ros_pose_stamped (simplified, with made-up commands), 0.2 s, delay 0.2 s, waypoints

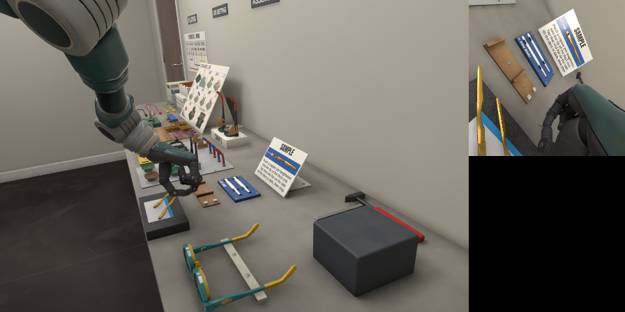R 420 -281 51, -5 -36 -93, 99 -16 1, 0, tips 17 39 106, 19 51 108, 7 45 64, -10 42 57, -22 41 52. Base. Camera 130 -868 382, 55 76 -35, 79 -61 -7
pose: {position: {x: 0.4196, y: -0.2807, z: 0.0505}, orientation: {x: 0.749, y: 0.636, z: -0.140, w: 0.124}}
gripper: {position: 0.0000}
thumb: {thumb_x: 0.0173, thumb_y: 0.0395, thumb_z: 0.1061}
index: {index_x: 0.0195, index_y: 0.0510, index_z: 0.1080}
middle: {middle_x: 0.0067, middle_y: 0.0446, middle_z: 0.0640}
ring: {ring_x: -0.0104, ring_y: 0.0416, ring_z: 0.0574}
little: {little_x: -0.0216, little_y: 0.0407, little_z: 0.0524}
base: {forward: 0.0000, left: 0.0000, turn_left: 0.000}

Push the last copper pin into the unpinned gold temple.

pose: {position: {x: 0.3716, y: -0.2871, z: 0.0490}, orientation: {x: 0.872, y: 0.485, z: -0.055, w: 0.037}}
gripper: {position: 0.0003}
thumb: {thumb_x: 0.0177, thumb_y: 0.0432, thumb_z: 0.1041}
index: {index_x: 0.0200, index_y: 0.0477, index_z: 0.1060}
ring: {ring_x: -0.0097, ring_y: 0.0411, ring_z: 0.0579}
little: {little_x: -0.0212, little_y: 0.0407, little_z: 0.0523}
base: {forward: 0.0001, left: 0.0001, turn_left: 0.000}
